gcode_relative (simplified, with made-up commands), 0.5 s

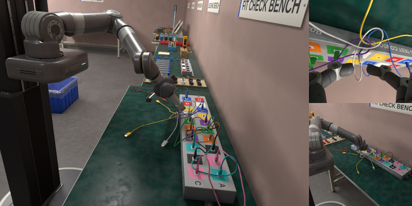R 597 193 853, 57 35 -74, -48 88 5, 25, tips 0 -25 158, 30 121 160, 0 23 160, -30 124 157. Base. Camera 688 -799 1280, -20 90 -39, 97 24 6

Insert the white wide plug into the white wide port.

G91 G1 X-64.9 Y-59.2 Z36.1 A-12.6 B-1.2 C18.6 S22.5
M100 (thumb) 0.0 1.3 -0.7
M100 (ring) 0.0 0.6 -1.1
